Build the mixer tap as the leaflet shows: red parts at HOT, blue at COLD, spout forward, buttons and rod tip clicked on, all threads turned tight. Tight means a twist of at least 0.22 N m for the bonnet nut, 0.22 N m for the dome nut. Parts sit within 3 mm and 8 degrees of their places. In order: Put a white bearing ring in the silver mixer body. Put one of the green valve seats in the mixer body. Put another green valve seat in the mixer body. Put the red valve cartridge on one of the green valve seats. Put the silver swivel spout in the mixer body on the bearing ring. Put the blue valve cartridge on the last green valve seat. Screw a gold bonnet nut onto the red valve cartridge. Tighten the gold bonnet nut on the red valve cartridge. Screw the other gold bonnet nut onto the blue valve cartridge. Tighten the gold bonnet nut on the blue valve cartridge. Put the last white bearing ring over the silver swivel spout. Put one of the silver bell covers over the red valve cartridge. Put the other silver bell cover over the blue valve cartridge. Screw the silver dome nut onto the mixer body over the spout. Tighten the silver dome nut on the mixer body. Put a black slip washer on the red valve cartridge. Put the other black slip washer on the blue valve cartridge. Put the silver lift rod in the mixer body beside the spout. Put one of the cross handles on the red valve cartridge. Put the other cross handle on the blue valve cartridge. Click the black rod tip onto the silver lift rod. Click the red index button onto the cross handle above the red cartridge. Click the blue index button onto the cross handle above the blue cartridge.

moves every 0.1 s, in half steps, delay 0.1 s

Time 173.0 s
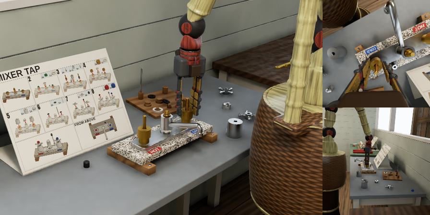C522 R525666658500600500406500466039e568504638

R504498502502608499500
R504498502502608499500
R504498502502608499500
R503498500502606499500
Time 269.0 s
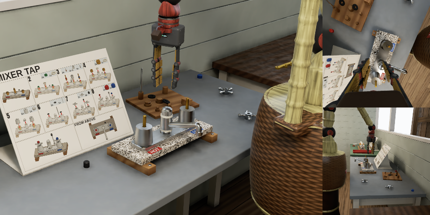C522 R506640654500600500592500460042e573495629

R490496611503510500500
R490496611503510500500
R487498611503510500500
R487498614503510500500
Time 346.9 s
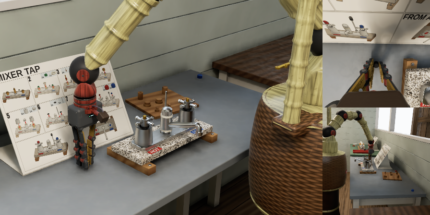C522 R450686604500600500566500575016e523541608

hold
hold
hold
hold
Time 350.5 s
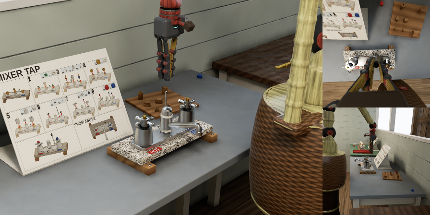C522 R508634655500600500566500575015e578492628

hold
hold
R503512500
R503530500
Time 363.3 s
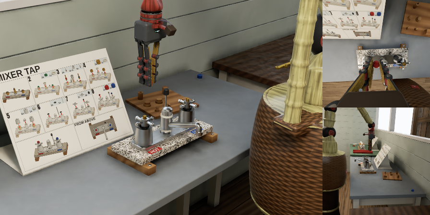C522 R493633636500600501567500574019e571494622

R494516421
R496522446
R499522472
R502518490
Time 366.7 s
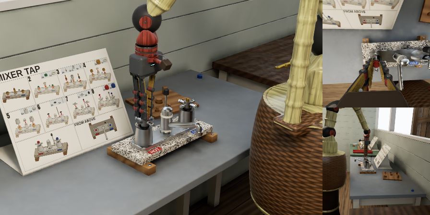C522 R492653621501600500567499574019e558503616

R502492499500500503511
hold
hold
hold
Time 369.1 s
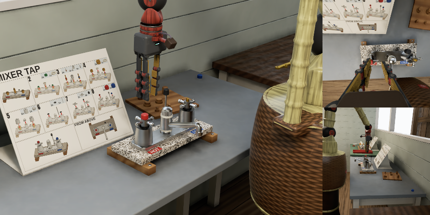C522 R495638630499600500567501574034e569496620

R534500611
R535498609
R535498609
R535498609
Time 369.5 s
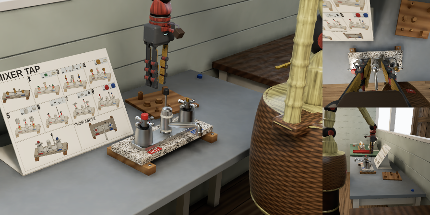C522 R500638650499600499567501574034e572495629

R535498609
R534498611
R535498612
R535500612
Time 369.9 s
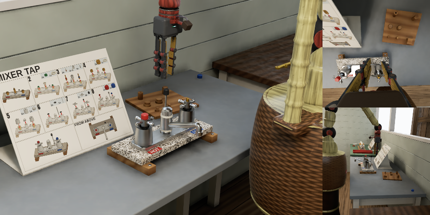C522 R507638675499600499567501574034e573496638

R534498611
R534498611
R534498611
R534500611
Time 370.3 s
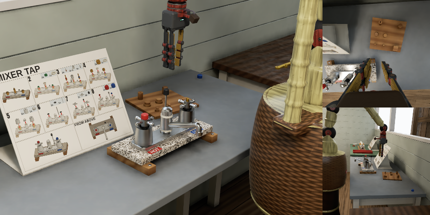C522 R514638698499600499567501574034e574499649

R535500609
R535498612
R534498611
R535498609
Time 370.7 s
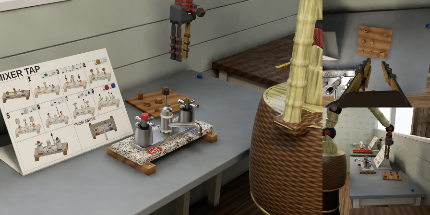C522 R520638721499600499567501574034e575503660

R535498609
R534498611
R532500609
R534498611
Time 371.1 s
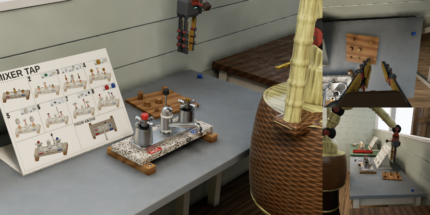C522 R527638744500600499567501574034e576510673

R535498609
R534496608
R533498606
R531498607
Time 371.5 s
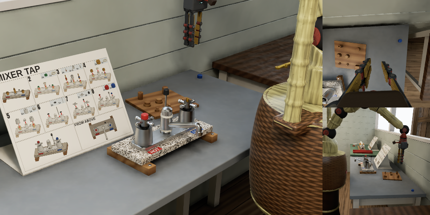C522 R534638767500600499567501574034e578518686

R532498609
R533498606
R533502603
R528526592
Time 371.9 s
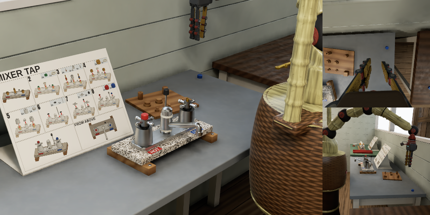C522 R540638789500600499567501574034e580532699

R522554576
R512586542
R505602515
R499608496
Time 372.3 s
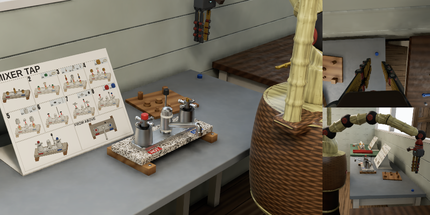C522 R545649806500600499567501574034e581551711

R499602493
R499590493
R500574494
R499552496
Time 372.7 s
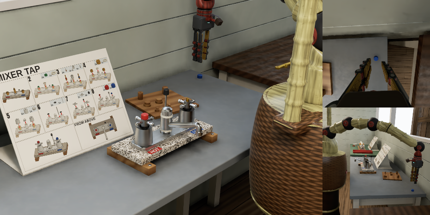C522 R545670806500600499567500574034e580563714

R500534494
R499514496
hold
hold
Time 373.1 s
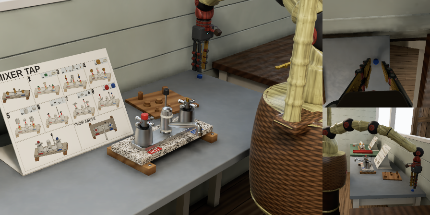C522 R545679806500600500567500574034e579568715

hold
R500496494
hold
R500502494500498500500
R502516493
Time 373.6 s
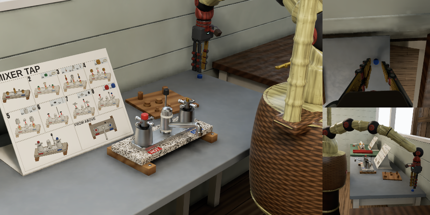C522 R545679806500600500567500574034e579568714

R501526492
R500526494
R499518496500500500500
R502512496
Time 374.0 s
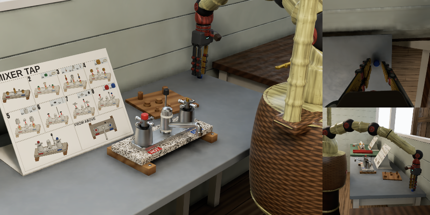C522 R545684805500600500566500575034e579571715

R502506496
hold
hold
hold
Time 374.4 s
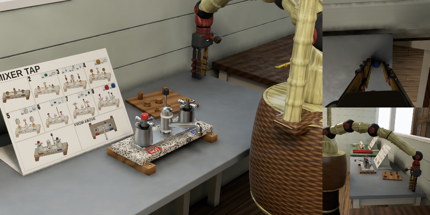C522 R545686805500600500566500575034e579573715

hold
hold
R498496494
R498494491
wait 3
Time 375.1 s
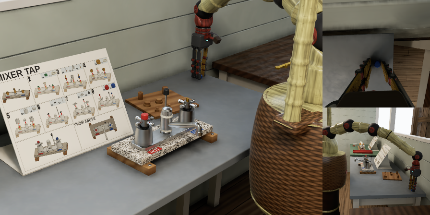C522 R545686805500600500566500575034e579573715

R500496497500500500465
hold
hold
hold
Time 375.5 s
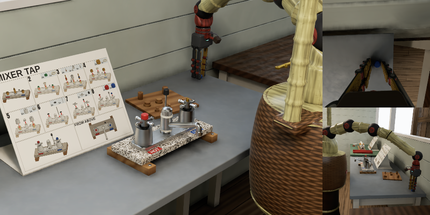C522 R545686805500600499566500575034e579573715

hold
hold
hold
hold
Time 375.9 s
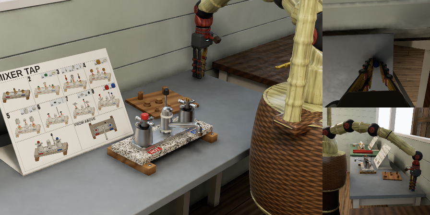C522 R545686805500600499566500575020e579573715

hold
hold
hold
hold
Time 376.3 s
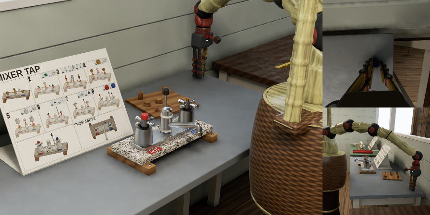C522 R545686805500600499566500575020e579573715

R500474497
R500448497
R500416497
R500400494
R500386497
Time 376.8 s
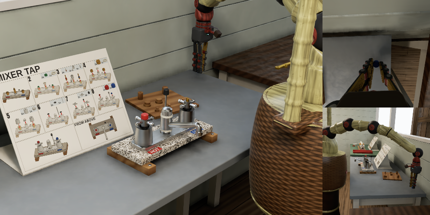C522 R545678805500600500566500575020e579566714

R499384496
R499384490
R499386480
R495394460
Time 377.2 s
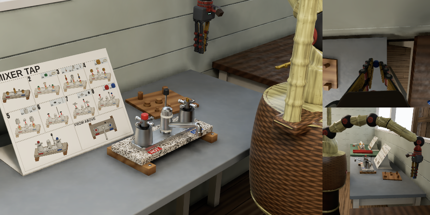C522 R545655804500600500566500575020e581551710

R492404438
R490428414
R485448400
R483472388
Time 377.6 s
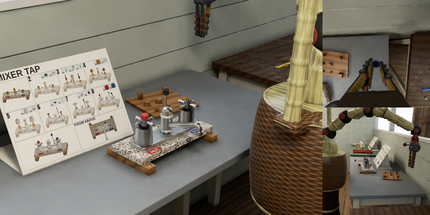C522 R544636793500600501566500575020e582532700

R485486387
R485496384
R487496385
R487496385
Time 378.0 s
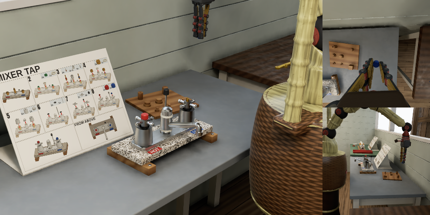C522 R540633771500600501566500575020e582516686

R487496385
R487496385
R485496387
R485498387
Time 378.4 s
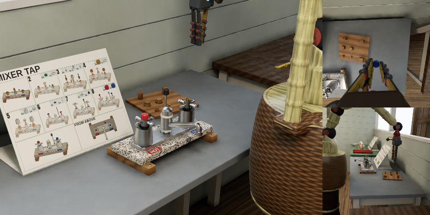C522 R537633747500600501567500575020e582506672

R486496388
R488496387
R488496387
R488498387
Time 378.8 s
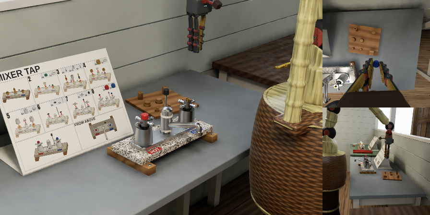C522 R534633724500600501566500575020e583499658

R488496390
R488496390
R488496390
R486496388
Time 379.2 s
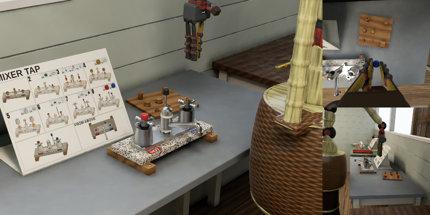C522 R531633701500600500566500575020e585494645

R488498387
R488498387
R489500391
R488504400
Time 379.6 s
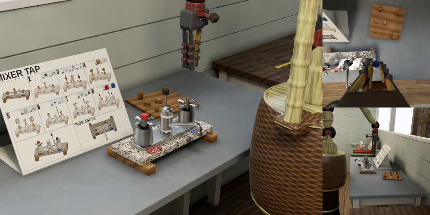C522 R527633678500600501567499575020e588490634

R490510414
R494518434
R495522457
R499520480
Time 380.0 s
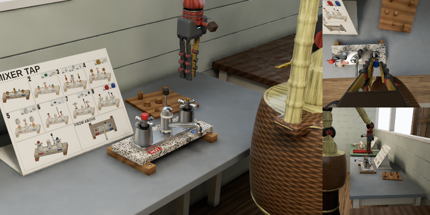C522 R525636660500600500567500575020e588490628

R502514493500500500500
hold
hold
hold
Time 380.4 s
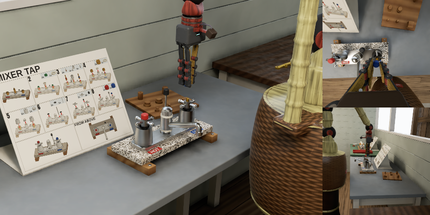C522 R525640657500600500566500575020e586491628

R503498500
hold
hold
hold
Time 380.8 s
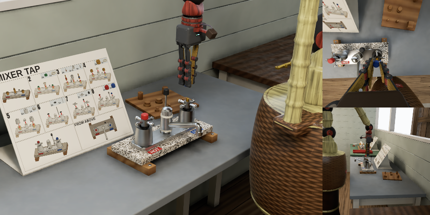C522 R525640657500600500566500575020e586491628

R505498503
hold
R504498502
hold
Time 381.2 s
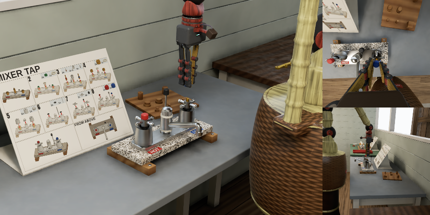C522 R525640657500600500566500575020e586491628

hold
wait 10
R506512500
R507528502
R506540500
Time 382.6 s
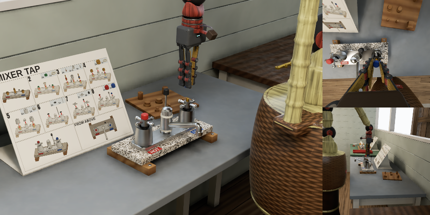C522 R525642658501600500566500575020e585491628

R501536502
R503528500
R504518499
R504512499
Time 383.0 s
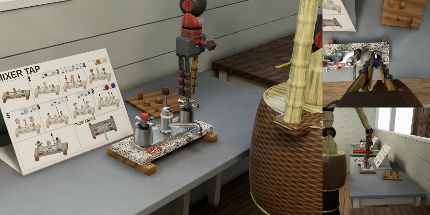C522 R525649658501600500566500575020e580495631

R503510500
R503506500
hold
hold
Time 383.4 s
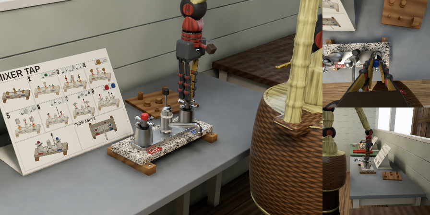C522 R525652658500600500566500575020e578496632

hold
R502502499
R502508499
R503510500
R503508500
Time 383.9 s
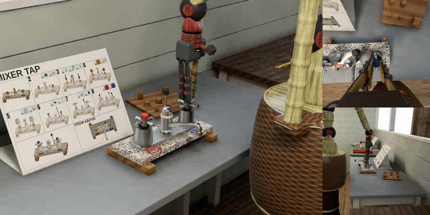C522 R525653658501600500566500575020e577497632

R503508500
hold
hold
R503500500
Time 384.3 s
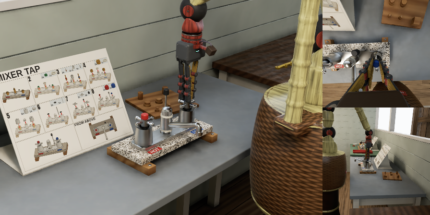C522 R525653658500600500566500575019e577497633

R503494500
R503492500
hold
hold
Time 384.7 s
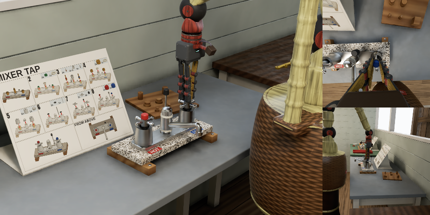C522 R525653658501600500566500575019e577497632

R503492500500500500512
hold
hold
hold
hold
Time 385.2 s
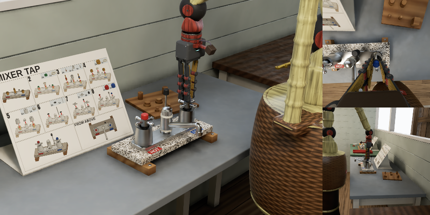C522 R525652658500600500566500575026e578496632

hold
hold
hold
R503478497500500500540
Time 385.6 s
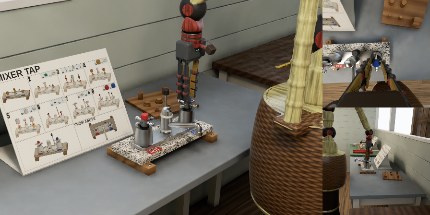C522 R525652658501600500566500575032e577496632

R503454497500500500540
R502426499500500503540
R500410497498500501540
R493402485500500500540
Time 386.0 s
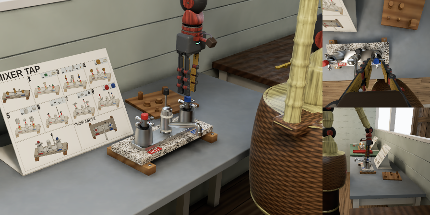C522 R525644658500600500566500575033e583493629

R484408469500500500540
R469430445500500500540
R460454429499500498540
R458478426499500498540
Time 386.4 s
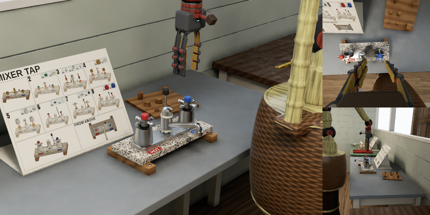C522 R522627652499600500567501575065e593487623

R463492435499500498540
R474496451498500501540
R483496465498500501540
R494496481
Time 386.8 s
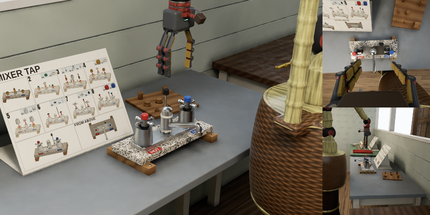C522 R513624638500600501567499575101e591486619

R501498492
hold
hold
hold
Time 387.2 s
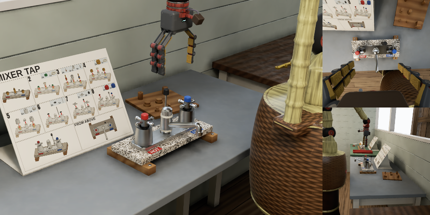C522 R512624636500600500567500575132e590487619

hold
hold
hold
hold
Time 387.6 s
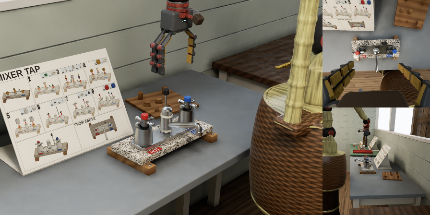C522 R512624636500600500567500575132e590487619

hold
hold
hold
hold
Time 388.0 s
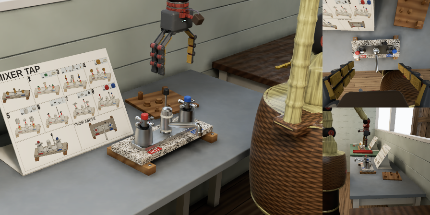C522 R512624636500600500567500575132e590487619

done
